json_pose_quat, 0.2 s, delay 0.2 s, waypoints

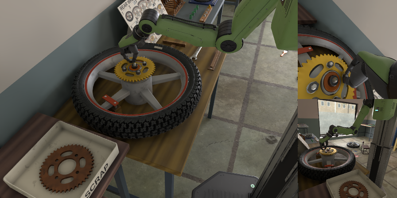R 576 -291 174, -3 -14 -99, 98 -18 0, 3, tips 14 35 124, 16 60 125, 7 45 63, -10 42 56. Base. Camera 287 535 777, 19 -69 -70, -98 -21 -6
{"arm": {"position": [0.576, -0.291, 0.174], "rotation": [0.044, 0.767, 0.637, -0.055], "gripper": 0.003, "thumb": [0.014, 0.035, 0.124], "index": [0.016, 0.060, 0.125], "middle": [0.007, 0.045, 0.063], "ring": [-0.010, 0.042, 0.056]}, "base": [0.000, 0.000, 0.000]}

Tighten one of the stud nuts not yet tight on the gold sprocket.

{"arm": {"position": [0.576, -0.291, 0.175], "rotation": [-0.002, 0.834, 0.552, 0.001], "gripper": 0.000, "thumb": [0.020, 0.061, 0.113], "index": [0.021, 0.034, 0.114], "middle": [0.007, 0.045, 0.062]}, "base": [0.000, 0.000, 0.001]}
